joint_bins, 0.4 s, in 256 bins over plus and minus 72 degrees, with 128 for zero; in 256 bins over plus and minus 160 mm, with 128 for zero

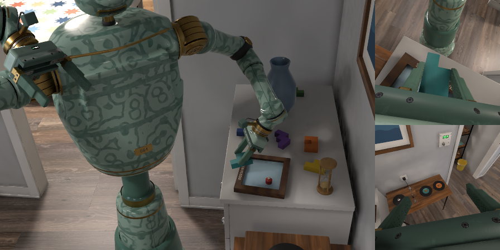R joints 103 63 -45 129 -125 108 -6, 378 -220 665, 77 34 -54, 52 -82 24, 110. L joints -41 54 8 111 111 -91 96, 142 352 85, -20 -53 -83, -93 38 -2, 50. Torso joints 605. Base. Camera 1218 -349 1118, -75 35 -57, 47 88 -7

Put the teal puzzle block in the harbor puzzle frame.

128 128 128 128 128 128 128 255 127 136 126 146 107 120 127 94 129 128 128 128
